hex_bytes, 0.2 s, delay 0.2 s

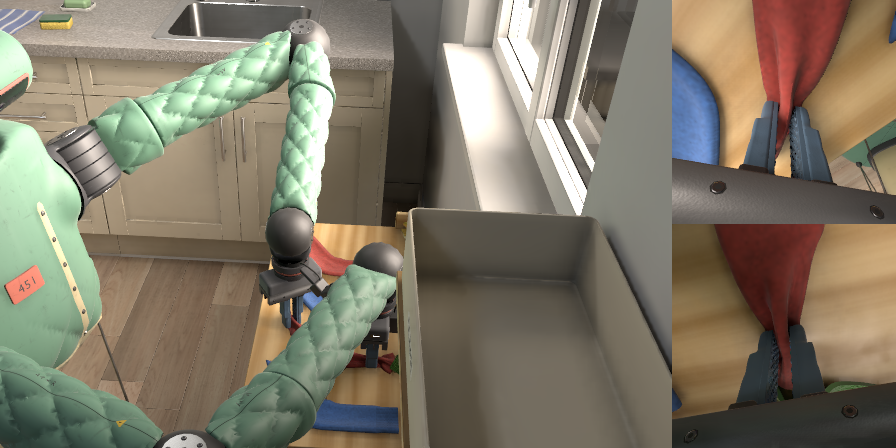R 90 919 917, 0 100 0, 5 0 100, 12. L -63 919 1019, 1 100 0, -87 1 -49, 12. Camera 933, 1 56 83, 100 -3 0

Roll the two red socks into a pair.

800800800800800800F578007FF8007E78007FFF4B
